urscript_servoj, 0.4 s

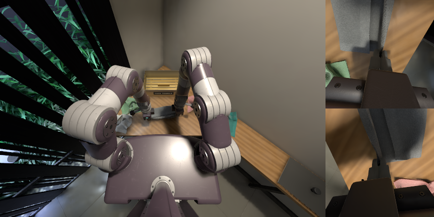R joints -15 56 7 116 -163 -4 82, 367 -103 861, -6 1 -100, 99 10 -6, 4. L joints -16 19 69 81 -165 -13 97, 335 97 861, -5 -5 -100, -99 -10 5, 4. Torso joints 803. Base. Head 0 63. Camera 8 0 1659, 45 0 -89, 0 -100 0
servoj([-0.2614, 0.9841, 0.1178, 2.0267, -2.8390, -0.0691, 1.4319]) # right
rq_move(244) # right
servoj([-0.2778, 0.3371, 1.2118, 1.4129, -2.8712, -0.2201, 1.6864]) # left
rq_move(244) # left
set_torso([0.803])
set_base([0.000, 0.000, 0.0000])
set_head([0.0025, 1.0987])

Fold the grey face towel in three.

servoj([-0.2624, 0.9970, 0.1152, 2.0227, -2.8457, -0.0603, 1.4396]) # right
rq_move(251) # right
servoj([-0.2668, 0.3692, 1.1810, 1.4032, -2.8740, -0.2374, 1.6716]) # left
rq_move(255) # left
set_torso([0.807])
set_base([0.000, 0.000, 0.0002])
